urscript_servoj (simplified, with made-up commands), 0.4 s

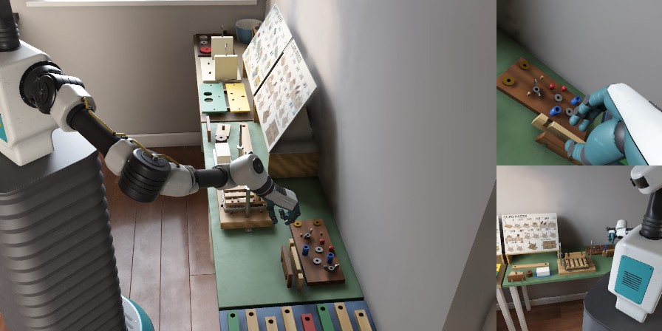R joints -27 77 94 36 -43 69, 379 -620 172, 0 0 -100, 76 -65 0, 18, tips 15 30 125, 24 63 125, 6 64 125, -10 40 66, -21 39 60. Torso joints 440. Base. Camera -608 -1323 1195, 63 53 -57, 66 -75 3
servoj([-0.4675, 1.3426, 1.6351, 0.6333, -0.7460, 1.1995])
rq_move(206)
set_thumb([0.015, 0.030, 0.125])
set_index([0.024, 0.063, 0.125])
set_middle([0.006, 0.064, 0.125])
set_ring([-0.010, 0.040, 0.066])
set_little([-0.021, 0.039, 0.060])
set_torso([0.440])
set_base([0.000, 0.000, 0.0000])

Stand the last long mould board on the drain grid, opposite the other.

servoj([-0.4670, 1.3426, 1.6319, 0.6367, -0.7441, 1.1950])
rq_move(207)
set_middle([0.006, 0.063, 0.125])
set_little([-0.021, 0.039, 0.059])
set_base([-0.005, 0.008, -0.0331])
